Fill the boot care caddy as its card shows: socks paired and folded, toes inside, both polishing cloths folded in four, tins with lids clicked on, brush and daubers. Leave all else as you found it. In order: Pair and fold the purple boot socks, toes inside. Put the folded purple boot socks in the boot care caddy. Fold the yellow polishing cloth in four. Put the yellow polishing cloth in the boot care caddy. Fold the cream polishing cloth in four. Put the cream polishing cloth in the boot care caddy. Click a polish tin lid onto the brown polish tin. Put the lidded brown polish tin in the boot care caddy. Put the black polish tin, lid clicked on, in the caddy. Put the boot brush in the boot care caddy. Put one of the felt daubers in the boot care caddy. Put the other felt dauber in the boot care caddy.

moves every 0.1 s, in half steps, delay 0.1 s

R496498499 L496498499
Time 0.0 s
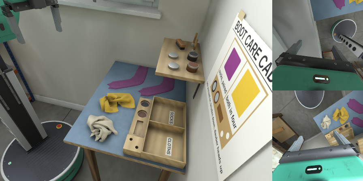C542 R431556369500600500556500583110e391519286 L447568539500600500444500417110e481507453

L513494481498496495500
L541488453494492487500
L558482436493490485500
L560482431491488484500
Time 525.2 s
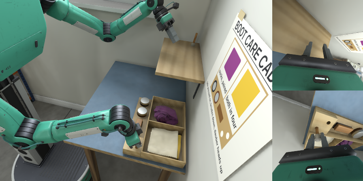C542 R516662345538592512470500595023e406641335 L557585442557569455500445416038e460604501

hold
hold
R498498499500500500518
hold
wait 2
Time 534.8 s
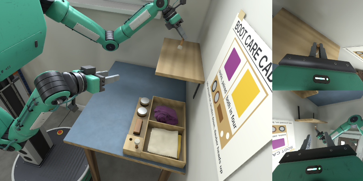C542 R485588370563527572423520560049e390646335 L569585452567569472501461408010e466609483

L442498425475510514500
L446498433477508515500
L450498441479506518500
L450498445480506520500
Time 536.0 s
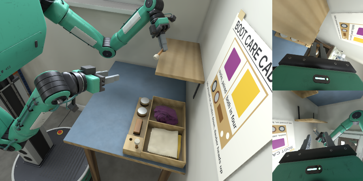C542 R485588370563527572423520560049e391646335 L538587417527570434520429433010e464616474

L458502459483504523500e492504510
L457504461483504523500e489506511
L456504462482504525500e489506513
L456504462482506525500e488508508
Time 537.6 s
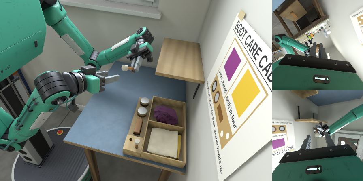C542 R485588370563527572423520560049e390646335 L504596385480526406572438468010e444634463

L464522472485502524500
L472516479487500519500
L480510486491500514500
L490504492
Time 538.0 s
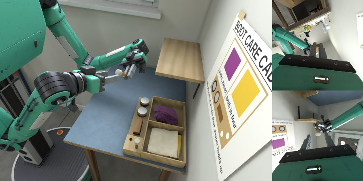C542 R485588369563527572423520560049e390646335 L497600379476512404581447473010e434640457

L497500497499500502500
hold
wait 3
L497500501
L497502501
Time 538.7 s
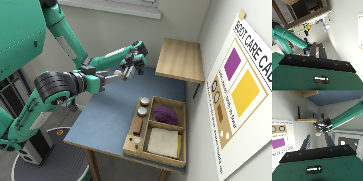C542 R485588369563527572423520560049e390646335 L497601379475510404582449474010e433641456

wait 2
L498498499
hold
R500500504501500498497
R505502508
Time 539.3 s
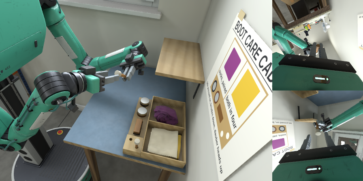C542 R485588370563527572423520560049e390646335 L497601379475510404582449474010e432641456

R510504514
R514506520
R515508523500500500495
R517508523e508496518
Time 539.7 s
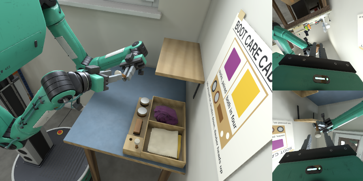C542 R487590373564527572423520560046e391645337 L497601379475510404582449474010e432641456

R515506518e508496518
R510504514
R504502508
hold
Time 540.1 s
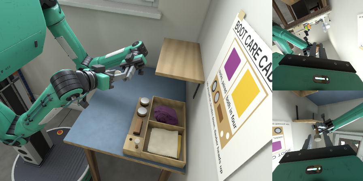C542 R491592377563527573423520560041e392645340 L497601379475510404582449474010e432641456

R498498499500500500497
hold
hold
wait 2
R496498499500500500463
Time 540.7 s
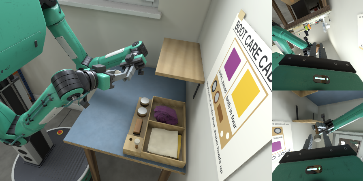C542 R491592378563527573423520560038e392645340 L497601379475510404582449474010e432641456

hold
hold
hold
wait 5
L498498499500500500524
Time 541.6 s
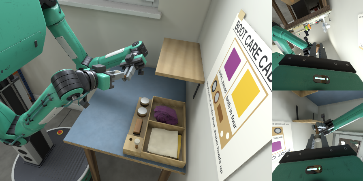C542 R491592377563527573423520560023e392645340 L497601379475511404582449473010e432641457

hold
hold
hold
L498498499500500500503
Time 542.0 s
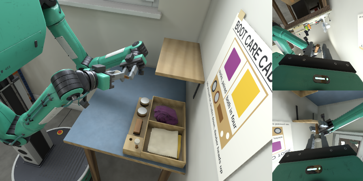C542 R491592378563527573423520560023e392645340 L497601379475510404582449473034e433641456

L497498503
L499496508500500500505
L503496520e503498503
L506496530500500500504
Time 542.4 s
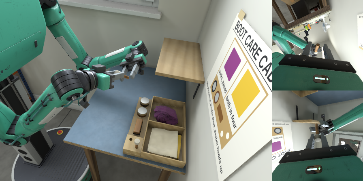C542 R491592377563527573423520560023e392645340 L497601381475510404582449473042e433641457

L506494536
L508494537
L504496523
hold
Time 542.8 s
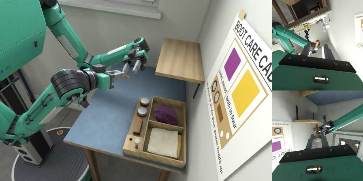C542 R491592378563527573423520560023e392645340 L499600388475510404582449474046e433640460

hold
L496498499
R498500499 L497498501501500498510
R501508496499506504500 L498498512504500495500
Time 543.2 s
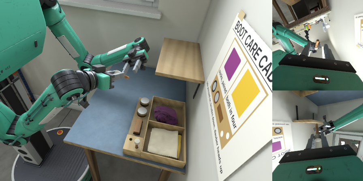C542 R491592377563527573423520560023e392645340 L499600389475511404582449473046e434640461

R505516491496510511500 L498498523505502491518
R509524488496514516500e507500486 L499500532509504486500
R512530485495518519500e509502471 L499500538513504483510
R513534481493518519500e509500482 L498500540514502484500
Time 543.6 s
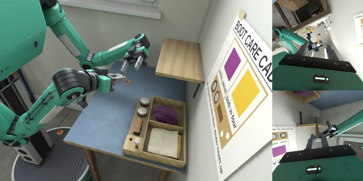C542 R493595376566533568426515565023e392645339 L499601393475516405578445470066e435639465

R511536481493518519500 L497500542513504483510
R511536483492520521500 L498500544513504483500e513480552
R511536483492520521500 L498500544513504483510e514474567
R511536483492518521500 L499502542514504484500e512474560
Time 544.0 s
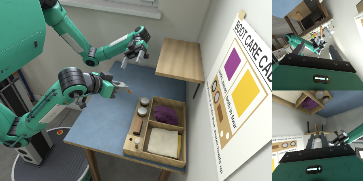C542 R497604372569547556434508575023e393645338 L499601403475529408570439462086e438635475

R511536483492518521500 L500500540513504483504
R510536480493520519500e515496488 L500498530509502486500e506482536
R510536478495520519500e517498470 L499498521507502492500e505484534
R510536478495518519500e520496482 L497498509504502495500e504488518
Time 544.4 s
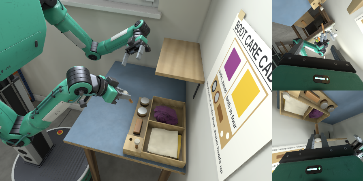C542 R500613368567562541446502584023e395644339 L500602412478541412561435455100e439631486

R510538480492518521500
R510538480492518521500
R510538480493518519500
R510538478493520519500
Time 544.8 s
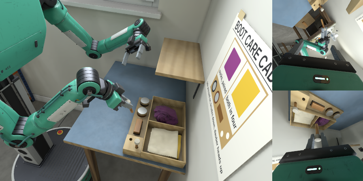C542 R503622364561574529458499591023e399643337 L500602413478542412560435453100e439629489

R509538476492520521500e526492488
R511538476494518521500e530492471
R511538476495518519500e527490480
R508540478493518519500
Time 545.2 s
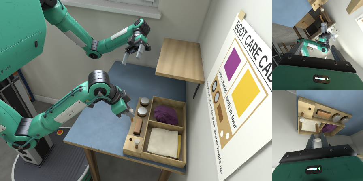C542 R506631359552584516472499596023e403642335 L500602413478542412560435453100e439629489

R505542481493518519500
R503542486494516517500
R502544488495514513500
R502550490497508507500
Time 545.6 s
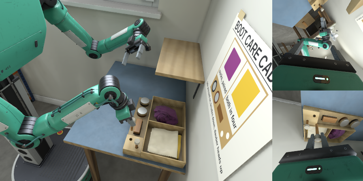C542 R508641356541591506485500599023e407640336 L500602413478542412560435453100e439629489

R501552492
R498542493
R497528497
R496512499
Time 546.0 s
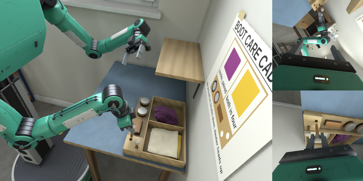C542 R509651354539592504488501599023e404641335 L500602413477542412560435453100e439629489

R498502499
hold
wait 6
R496500499
R494502498
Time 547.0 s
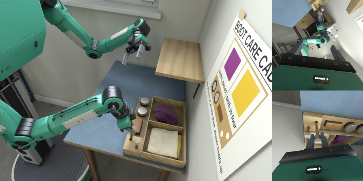C542 R509652354540592504487501599023e403641335 L500602413477542412560435453100e439629489

R494506498
R494508498 L497498497
R497510497
R499510497
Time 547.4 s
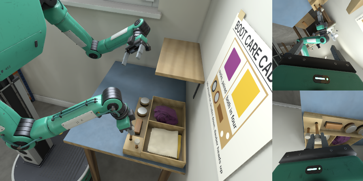C542 R508654354540592504487501599023e402642335 L500602413477542412560435453100e439629489

R498510499
R496510499
R496510499
R496508499
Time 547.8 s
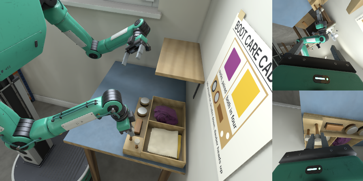C542 R508657354540592504488501599023e401642335 L500602413477542412560435453100e439629489

R498508499
R499510497
R499510497
R496510499
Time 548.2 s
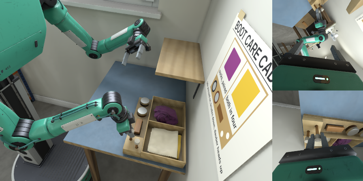C542 R508659354540592504488501599023e401643334 L500602413477542412560435453100e439629489

R496508499
R498508499
R498508499
R498508499
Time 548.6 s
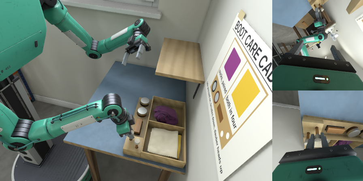C542 R508661354540592504488501599023e400643334 L500602413477542412560435453100e439629489

R498498499
hold
hold
hold
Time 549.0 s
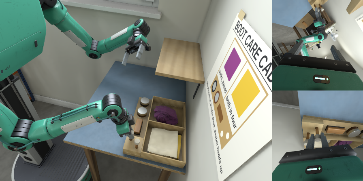C542 R508662354540592504488501599023e400643334 L500602413478542412560435453100e439629489

hold
hold
R497498497500500500512
hold
hold
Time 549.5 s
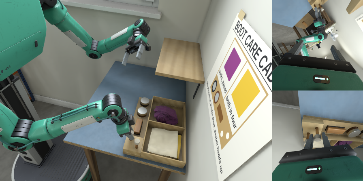C542 R508662354540592504488501599035e400643334 L500602413477542412560435453100e439629489

R498498499
hold
R498494499
R496486499
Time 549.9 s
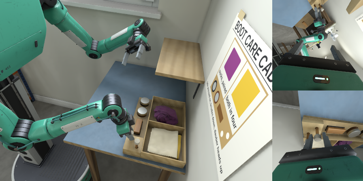C542 R508662354539592504488501599035e400643334 L500602413477542412560435453100e439629489

R494470498
R490454498501500498506
R488442498
R487442495500498500519
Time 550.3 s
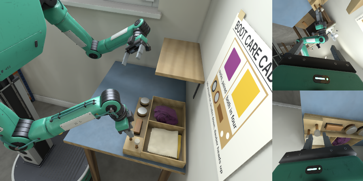C542 R507654354540591504488501599041e401643334 L500602413477542412560435453100e439629489

R482456491500496500500
R474468484500494500511
R465466479500492500500
R460460475502490501512
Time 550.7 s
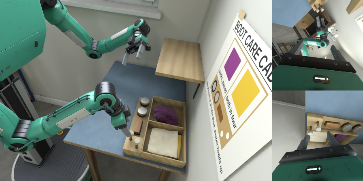C542 R503645352540591506484501599066e401642333 L500602413477542412560435453100e439629489

R460458475502488501500
R460458475500488500511
R460458475500488500500
R463462478502490501511
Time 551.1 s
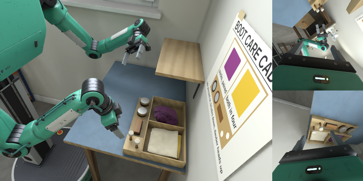C542 R494636346540591510475501597089e399643328 L500602413477542412560435453100e439629489

R472470483502492501500
R481480489
R489490494500498500500
hold
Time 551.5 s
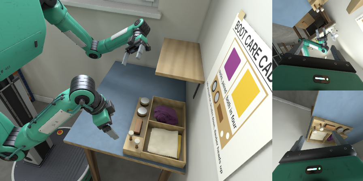C542 R489630343539591512470500595100e399643325 L500602413477542412560435453100e439629489

hold
hold
hold
hold
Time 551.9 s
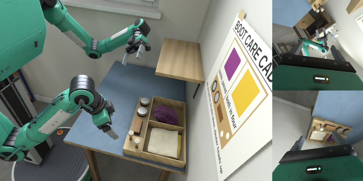C542 R489630343539591512470500595100e399643325 L500602413477542412560435453100e439629489

hold
hold
hold
hold
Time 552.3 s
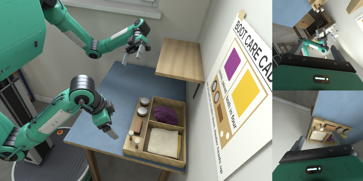C542 R489630343539591512470500595100e399643325 L500602413477542412560435453100e439629489

done
